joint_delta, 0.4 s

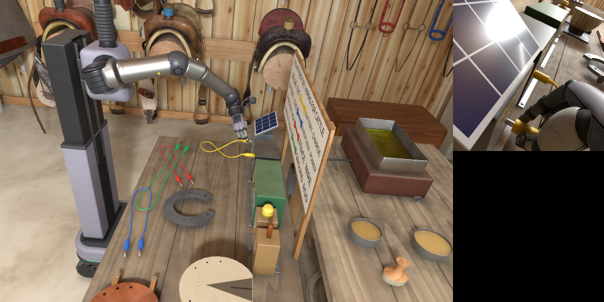R joints 107 -10 25 60 103 68 -16, 629 -70 65, 46 -3 -89, -5 -100 0, 0, tips 5 32 102, 13 52 106, 6 38 53, -8 36 47. Torso joints 786. Base. Camera 555 -1248 759, -1 84 -54, 100 6 7

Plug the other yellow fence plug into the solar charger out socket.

R496503498492494493497499t513533481i509462476m500500500r500500500 B500500500
